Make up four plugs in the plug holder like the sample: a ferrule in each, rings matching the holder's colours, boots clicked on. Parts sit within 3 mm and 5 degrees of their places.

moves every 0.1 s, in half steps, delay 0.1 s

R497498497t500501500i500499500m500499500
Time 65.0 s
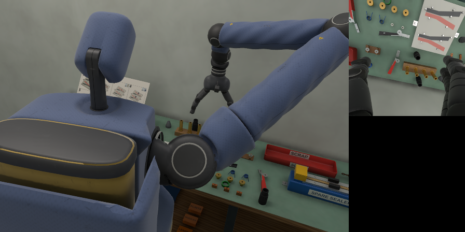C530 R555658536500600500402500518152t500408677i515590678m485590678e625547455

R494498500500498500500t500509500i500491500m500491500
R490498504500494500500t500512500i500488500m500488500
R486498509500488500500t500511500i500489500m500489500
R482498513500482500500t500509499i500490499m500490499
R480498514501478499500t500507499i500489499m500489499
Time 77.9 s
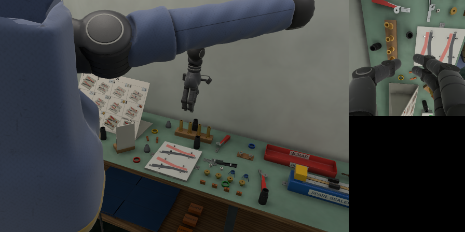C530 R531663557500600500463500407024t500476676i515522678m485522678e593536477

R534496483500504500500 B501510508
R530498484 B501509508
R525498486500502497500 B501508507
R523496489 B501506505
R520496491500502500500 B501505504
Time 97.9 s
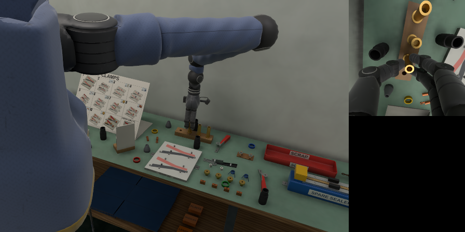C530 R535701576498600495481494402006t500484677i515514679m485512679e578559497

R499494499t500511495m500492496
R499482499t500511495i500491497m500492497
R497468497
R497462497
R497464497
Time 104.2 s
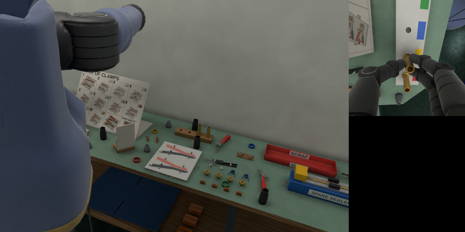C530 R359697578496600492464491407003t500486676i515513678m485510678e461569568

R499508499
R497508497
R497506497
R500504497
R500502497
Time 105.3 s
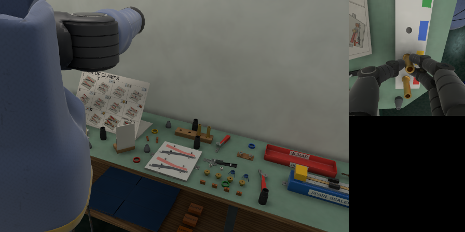C530 R360701578496600492464491407005t500485676i515514678m485511678e461571568

Rt500497500i500504500m500505500
hold
Rt500499500i500502500
Rm500502500
Rm500503500
Rt500499500
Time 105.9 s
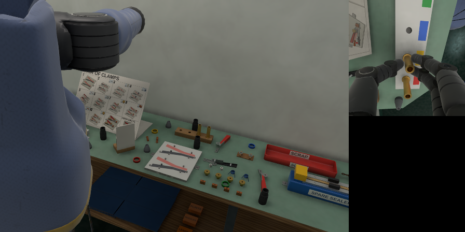C530 R360701578496600492464492407013t500482676i515518678m485516678e461571568

hold
hold
hold
R497474497t500495501i500504500m500505500
R499450499
R503430497m500504500
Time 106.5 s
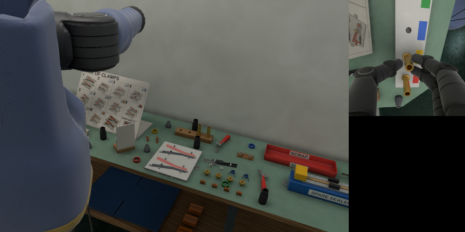C530 R359698578496600493464492407019t500479676i515520678m485520678e461570568

R510424496e517452503
R530430490
R555440487
R586452481
R610464477
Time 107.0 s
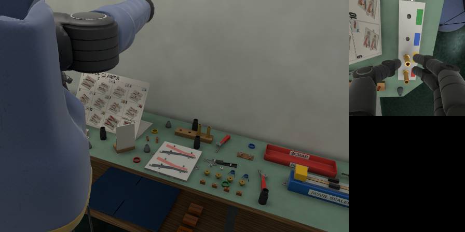C530 R369680576496600493464492407024t500476677i515522678m485523678e471559568

R626476475
R628486472e621482468
R630494471
R628496472
R627498474
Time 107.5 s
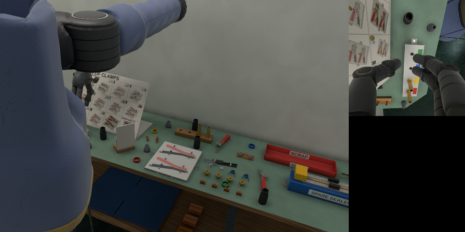C530 R406676569496600493464492407024t500476677i515522678m485523678e510553558

R630498474500500497500e618492443
R631500472e614490435
R628500472
R628500472
R630496474
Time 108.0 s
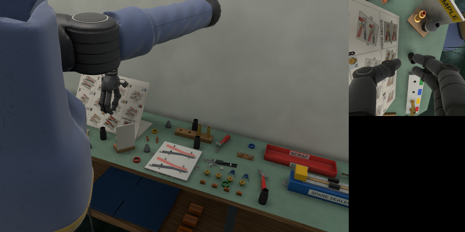C530 R439676563496600493464493407024t500476677i515522678m485523678e536552543

R631498472e603498407
R628500472e598496403
R630500474501500499500e591504396
R631498475e585508390
R631498478500500497500e578506392
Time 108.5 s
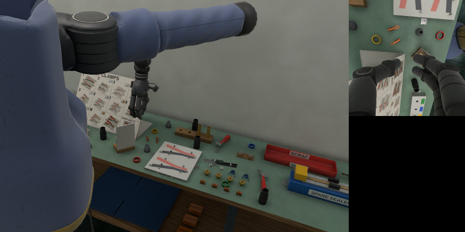C530 R475677556496600494464493407024t500476677i515522678m485523678e564552517

R630498482
R629498489
R631500495
R630498505
R627498516503500497500
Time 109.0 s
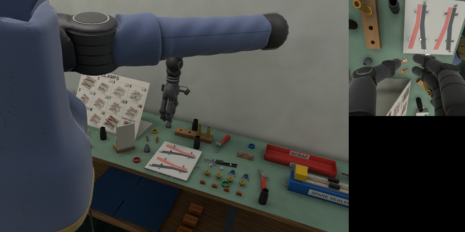C530 R511677554497600494464493407024t500476677i515522678m485523678e582555488

R613498533e518502459
R601500549e506498489
R587506560e496498513
R577516562e490498524
R557526550
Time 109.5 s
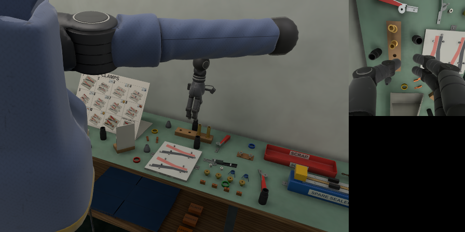C530 R540679566497600494464493407024t500476677i515522678m485523678e586556478

R536534532
R517538514
R504532504
R497518500
hold
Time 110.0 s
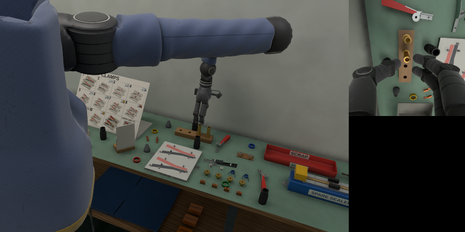C530 R547688572497600494464494407024t500476677i515522678m485523678e584557484

hold
hold
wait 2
R497514497
R497530497
R500542497
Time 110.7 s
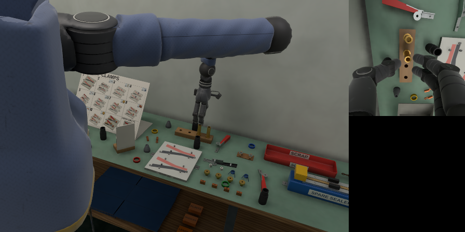C530 R547691572498600495464494407024t500476677i515522678m485523678e583558485

R500542500
R500536497
R499524496
R499510496
hold
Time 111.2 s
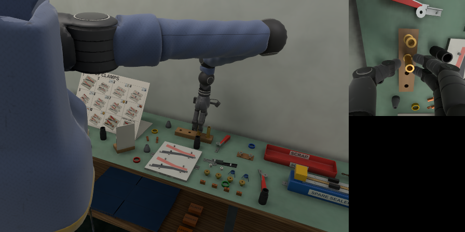C530 R547701572498600494464494407024t500476677i515522678m485523678e582560488

hold
hold
Rt500505500i500496500m500496500
Rt500506500i500495500m500495500
Rt500506500i500495500m500495500
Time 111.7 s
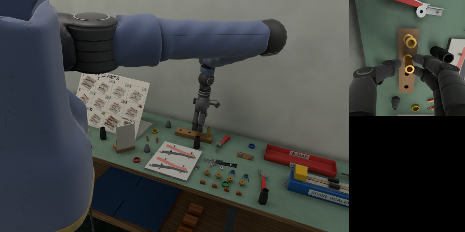C530 R547701572498600495464494407020t500478677i515521678m485521678e582560488

Rt500506500i500495500m500495500
Rt500506500i500495500m500495500
Rt500506500i500495500m500495500
Rt500501500i500498500m500495500
Rt500504498i500497499m500498499
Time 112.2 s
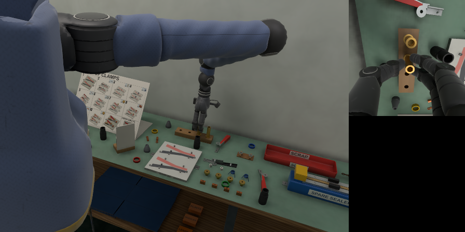C530 R547701572498600495464494407007t500486678i515515679m485515678e582560488

Rt500508496i500494497m500496498
Rt500513494i500491496m500493496
Ri500490496m500492497
R497484497t500512495m500492497
R497470497
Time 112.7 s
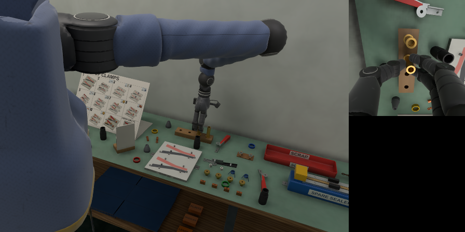C530 R547701572498600495464494407004t500487676i515514678m485514678e582560488

R499462499
R499462499e501488499
R497476497
hold
hold
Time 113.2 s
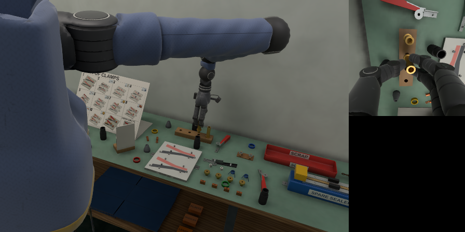C530 R547694572498600495464494407003t500488676i515513678m485514678e583558486

hold
R496472496
R489448494
R473436487
R453436482
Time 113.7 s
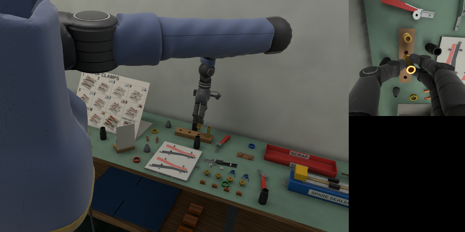C530 R546688572498600495463495407003t500488676i515513678m485514678e584557484

R431446474
R411462468
R388476465
R372484467
R370488473497500500500
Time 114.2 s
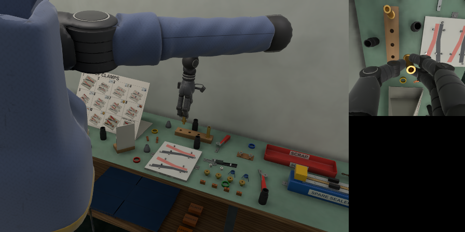C530 R523677564498600496464495407003t500488676i515513678m485514678e584556484

R365488480
R363488485
R364490490497500503500
R364488493
R367488495
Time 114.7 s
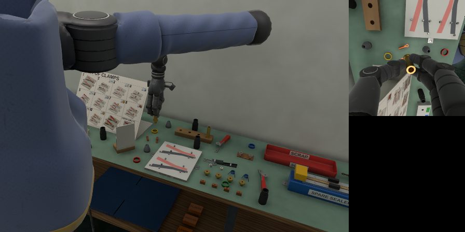C530 R487675560498600494463494407003t500488676i515513678m485514678e573556504

R367488495
R366488497
R367488498
R367488498499500501500
R367488501
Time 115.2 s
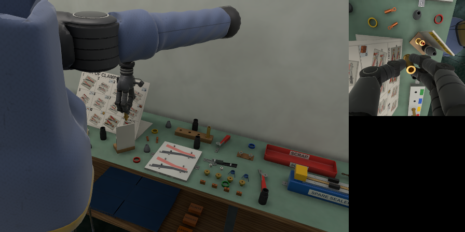C530 R451673560498600494463493407003t500488676i515513678m485514678e553558529

R366488502
R367488504
R367488507
R366488511499500501500
R367488518
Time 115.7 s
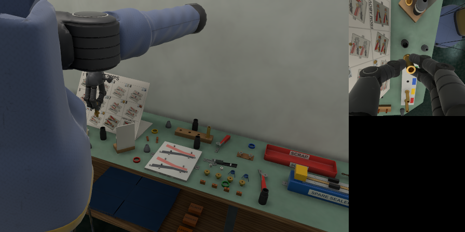C530 R415671561498600493463492407003t500488676i515513678m485514678e524561551

R376488524
R384492529
R404508529
R421524526
R441548520e412404523
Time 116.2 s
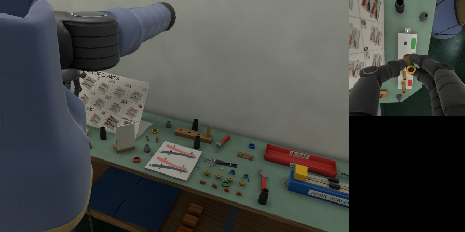C530 R385671569498600492463491407003t500488676i515513678m485514678e493563563

R455568514e418408520
R472576514e439458513
R486576506
R500558500
R503540497e504548499
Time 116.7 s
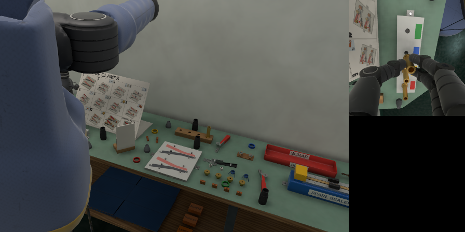C530 R376690572498600492463491407003t500488676i515513678m485514678e476557567

R501518499e508536497
hold
hold
hold
R499502496501500501500
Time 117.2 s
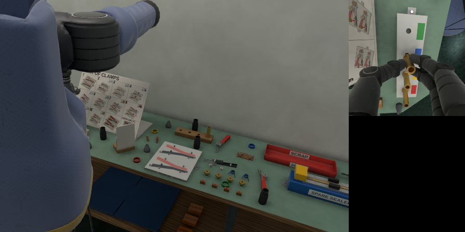C530 R376694572497600492463492407003t500488676i515513678m485514678e476563567

R500506497
R500508497
R500506497
R500508497
R499508499
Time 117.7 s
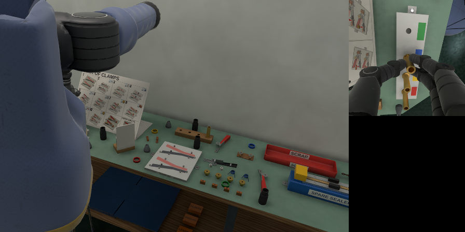C530 R376696572496600492463492407003t500488676i515513678m485514678e477565567

R497508497
R497508497
R500510497
R500508497
R499506499
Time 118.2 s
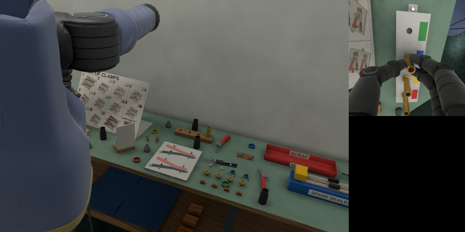C530 R376700572497600492463492407003t500488676i515513678m485514678e476567567

R497504497
R497502497
hold
hold
hold
Ri500492497
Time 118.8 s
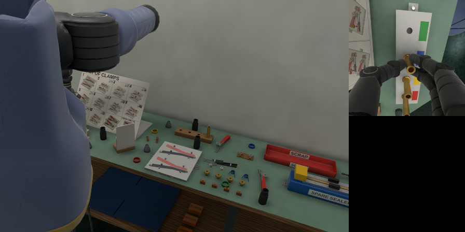C530 R376701572496600492463492407003t500488676i515513678m485514678e476568567

Rt500507497i500495498m500495498
Rt500499499i500500499m500500499
Rt500494500i500504500m500504500
Rt500493500i500505500
Rt500493501i500505501m500504501
Rt500497501
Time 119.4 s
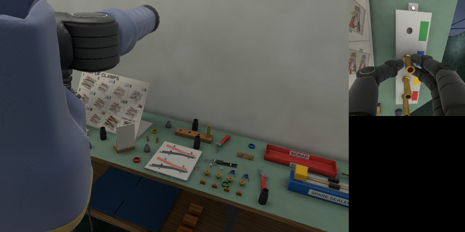C530 R376701572496600492463492407013t500482676i515517678m485517678e476568567

Ri500501500
Rt500501500
Ri500499500
Rm500499500
R499494499t500496500i500504500m500504500
R499476499
R500450497
R501420496e513452501
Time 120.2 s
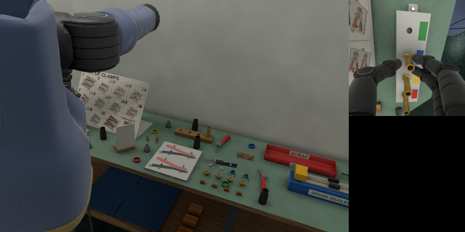C530 R376698572496600493463492407022t500477677i515521678m485521678e477567567

R506400494
R515398490
R531410486
R549434478e555456487
R565452474
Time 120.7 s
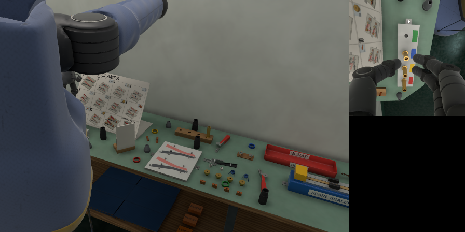C530 R382674570496600493463492407024t500476677i515522678m485522678e484553566

R585476468
R602494462
R616502465e614500458
R626506469e617498450
R627508476e618502443
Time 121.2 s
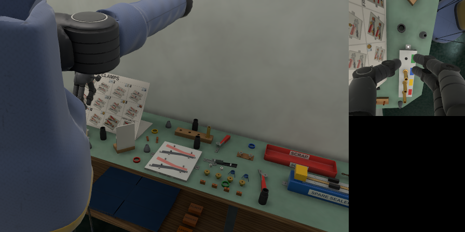C530 R408671562496600493463492407024t500476677i515523678m485522678e509548558

R629508481e621506434
R630510485e613508428
R627508488e610508423
R627508491e607506417
R627506493501500499500e601508412
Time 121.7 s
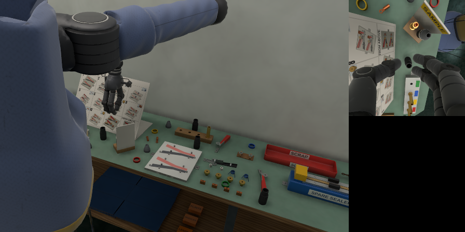C530 R444673558496600493464492407024t500476677i515523678m485522678e541549539

R629508492e593508409
R630508493
R630508496
R627508496501500496500
R629508498e566508408
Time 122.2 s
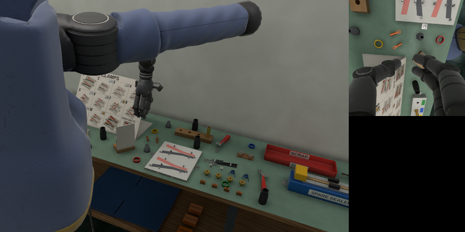C530 R479676557496600493464492407024t500476677i515523678m485522678e567551513

R629506498e562506406
R627506502501500499500e553508409
R629508503
R630508508
R629506512
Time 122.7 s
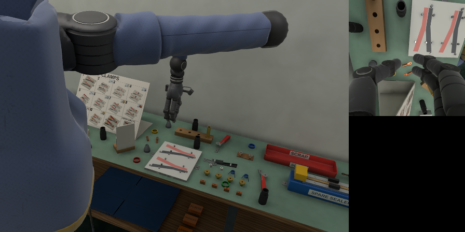C530 R515679558497600494464493407024t500476677i515523678m485522678e582554489

R626506517
R623506523
R615506529503500497500
R599508530
R575512523
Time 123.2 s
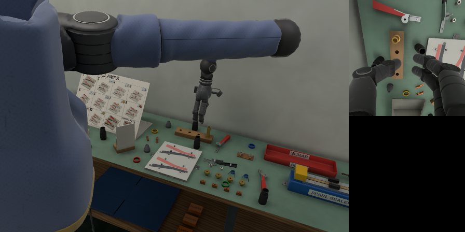C530 R548682564497600494464494407024t500476677i515523678m485522678e587557475

R555518518
R530524510
R509524503
R499516499
Re494494514
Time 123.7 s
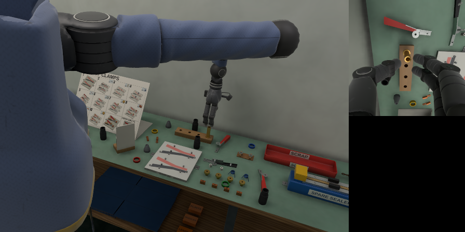C530 R559688568497600494464494407024t500476677i515523678m485522678e587558476

hold
hold
R497512497
R497530497
R499542499
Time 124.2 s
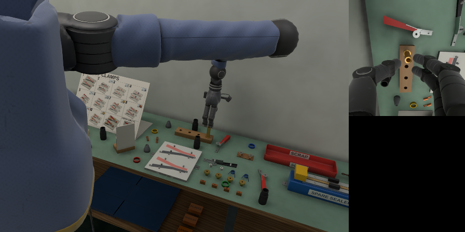C530 R559691568498600495464494407024t500476677i515523678m485522678e587558477

R499544499e492504526
R497534497e492502523
R497520497501500499500
R499508496
hold
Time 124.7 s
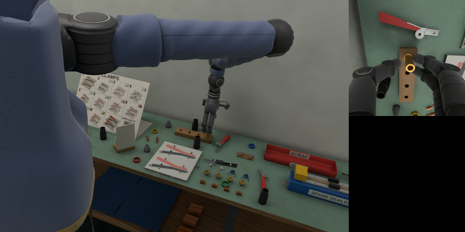C530 R558701568498600495464494407024t500476677i515523678m485522678e585559482

hold
Rt500505500i500496500m500495500
Rt500506500i500495500
Rm500495500
Rt500506500i500495500m500494500
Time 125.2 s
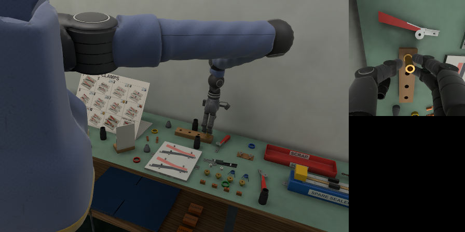C530 R559701568498600495464495407016t500481677i515519678m485519678e585559482

Rt500506500i500495500m500495500
Rt500506500i500495500m500494500
Rt500501500i500501500m500494500
Rt500503499i500498499m500498499
Rt500507497i500494498m500496498
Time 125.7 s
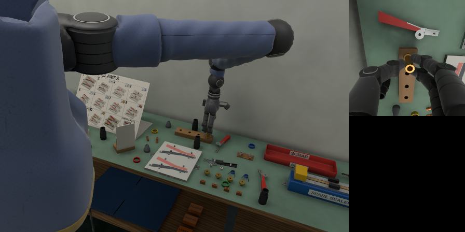C530 R559701568498600495464495407007t500485677i515517679m485513679e585559482

Rt500510496i500491497m500495497
Ri500492497
R497484497m500495498
R497470497i500492497
R499462496
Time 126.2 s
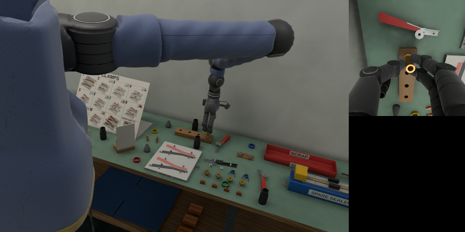C530 R559699568498600495464495407004t500487677i515516678m485512678e585559481

R497464497
R499476499t500510496i500491497m500495498
R499490499t500511495i500490496m500494497
R499496499t500512495i500489496m500493497
hold
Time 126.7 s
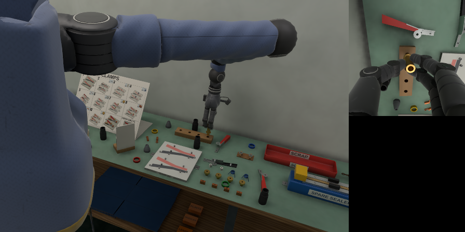C530 R559694568498600495464495407003t500487677i515516678m485511677e586558479

R497492497m500494498
R497472497
R496450496
R487428490
R477414486
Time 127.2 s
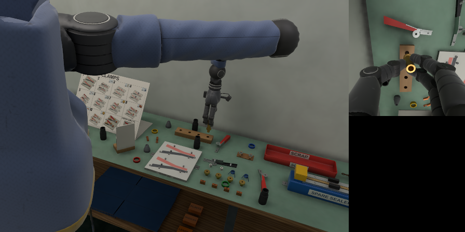C530 R558687568498600495464495407003t500488676i515516678m485510677e587557476

R465420482
R450440476
R435466469
R421482467
R398494467
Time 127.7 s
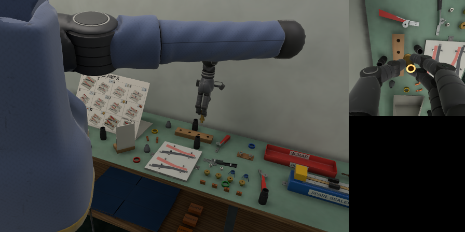C530 R546672562499600496464496407003t500488676i515516678m485510677e589556470

R381498473
R370500484
R370500492497500500500e468476578
R370500498e462470589
R368498502i500488495m500495498e458480591
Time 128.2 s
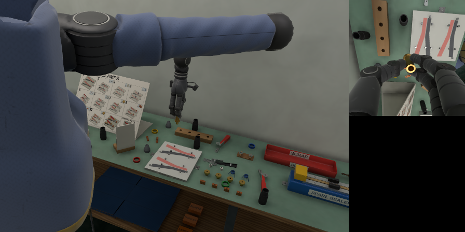C530 R514673557500600495464495407003t500488676i515516678m485510677e584554484

R367500504e447488597
R370500507e440490598
R371498508e433494597
R369498508499500501500e429492598
R370498507e424498594
